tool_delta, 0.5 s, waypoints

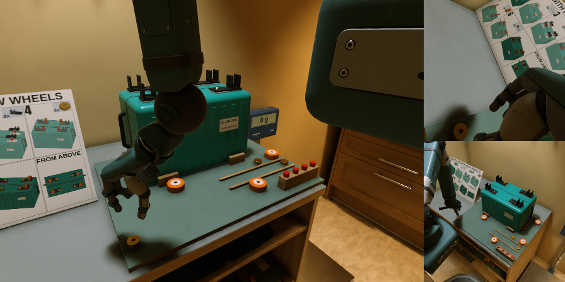R -154 304 359, 1 100 1, -94 0 34, 23, tips 15 20 124, 16 73 125, 6 43 74. Base. Camera 399, 0 41 91, 100 -1 0

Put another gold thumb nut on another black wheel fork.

R508498562499499497501t500500500i500499500m500500500 B500500500
